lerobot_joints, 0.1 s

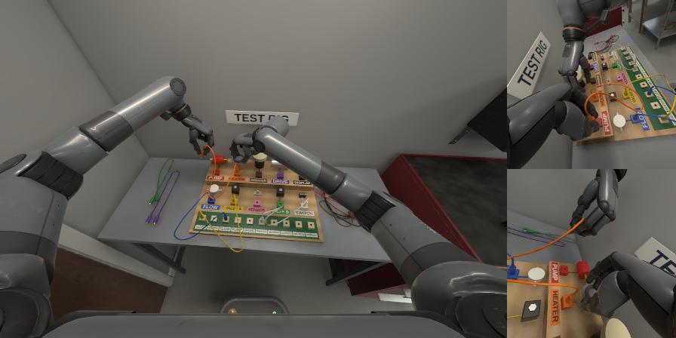R joints 47 27 -46 90 55 -56 6, 629 55 148, 1 18 -98, 63 77 14, 27, tips 17 25 124, 26 69 125, 6 68 124, -13 40 63. L joints 62 53 -49 79 101 -86 -36, 607 197 205, -26 16 -95, -23 95 22, 2, tips 17 -39 123, 25 -60 124, 6 -57 124, -14 -43 57. Torso joints 750. Base. Head 0 49. Camera 130 -1 643, 66 0 -75, 0 -100 0
{"right_j1.pos": 47.4, "right_j2.pos": 26.7, "right_j3.pos": -46.4, "right_j4.pos": 90.0, "right_j5.pos": 54.7, "right_j6.pos": -55.8, "right_j7.pos": 6.1, "right_grip.pos": 28, "right_thumb_x.pos": 16.7, "right_thumb_y.pos": 24.9, "right_thumb_z.pos": 123.6, "right_index_x.pos": 25.5, "right_index_y.pos": 69.1, "right_index_z.pos": 124.6, "right_middle_x.pos": 5.6, "right_middle_y.pos": 67.7, "right_middle_z.pos": 124.1, "right_ring_x.pos": -13.2, "right_ring_y.pos": 40.3, "right_ring_z.pos": 62.7, "left_j1.pos": 62.3, "left_j2.pos": 53.1, "left_j3.pos": -49.2, "left_j4.pos": 79.2, "left_j5.pos": 101.5, "left_j6.pos": -85.8, "left_j7.pos": -36.2, "left_grip.pos": 3, "left_thumb_x.pos": 16.7, "left_thumb_y.pos": -39.3, "left_thumb_z.pos": 123.0, "left_index_x.pos": 24.7, "left_index_y.pos": -59.8, "left_index_z.pos": 124.4, "left_middle_x.pos": 5.6, "left_middle_y.pos": -56.8, "left_middle_z.pos": 124.5, "left_ring_x.pos": -13.5, "left_ring_y.pos": -42.6, "left_ring_z.pos": 56.5, "t1.pos": 750.4, "forward.pos": 0.0, "left.pos": 0.0, "turn_left.pos": 0.0, "pan.pos": 0.0, "tilt.pos": 48.6}

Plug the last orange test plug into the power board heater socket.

{"right_j1.pos": 49.1, "right_j2.pos": 29.3, "right_j3.pos": -43.8, "right_j4.pos": 92.9, "right_j5.pos": 57.9, "right_j6.pos": -59.7, "right_j7.pos": 6.5, "right_grip.pos": 28, "right_thumb_x.pos": 16.8, "right_thumb_y.pos": 25.0, "right_thumb_z.pos": 123.6, "right_index_x.pos": 26.0, "right_index_y.pos": 69.0, "right_index_z.pos": 124.6, "right_middle_x.pos": 5.6, "right_middle_y.pos": 68.2, "right_middle_z.pos": 124.1, "right_ring_x.pos": -13.3, "right_ring_y.pos": 40.1, "right_ring_z.pos": 65.9, "left_j1.pos": 58.2, "left_j2.pos": 55.7, "left_j3.pos": -47.8, "left_j4.pos": 90.0, "left_j5.pos": 102.2, "left_j6.pos": -78.0, "left_j7.pos": -30.2, "left_grip.pos": 0, "left_thumb_x.pos": 18.7, "left_thumb_y.pos": -57.3, "left_thumb_z.pos": 116.0, "left_index_x.pos": 23.7, "left_index_y.pos": -50.8, "left_index_z.pos": 121.4, "left_middle_x.pos": 5.6, "left_middle_y.pos": -47.7, "left_middle_z.pos": 120.5, "left_ring_x.pos": -13.4, "left_ring_y.pos": -42.4, "left_ring_z.pos": 56.1, "t1.pos": 750.2, "forward.pos": 0.0, "left.pos": 0.0, "turn_left.pos": 0.0, "pan.pos": 0.0, "tilt.pos": 48.6}
